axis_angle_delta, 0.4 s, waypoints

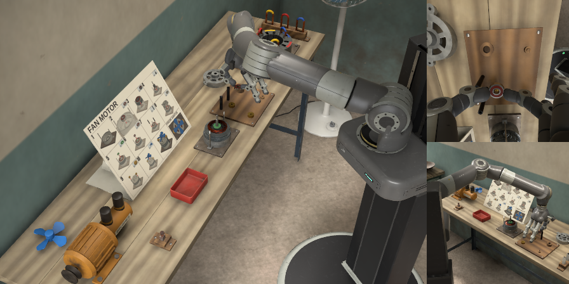R 191 -654 91, 0 -1 -100, -55 84 -1, 22, tips 0 -26 158, 30 103 173, 0 19 160, -30 101 173. Base. Camera 1038 910 1442, -31 -66 -68, -90 43 -1

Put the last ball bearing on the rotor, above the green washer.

position: 6.5 6.0 3.5; rotation: 0.07 0.05 1.00 4.6; gripper: 0.7; thumb: 0.0 0.9 -0.4; index: 0.0 -0.8 0.3; middle: 0.0 -1.3 -0.6; ring: 0.0 -0.6 0.3
base: 0.0 0.0 0.0
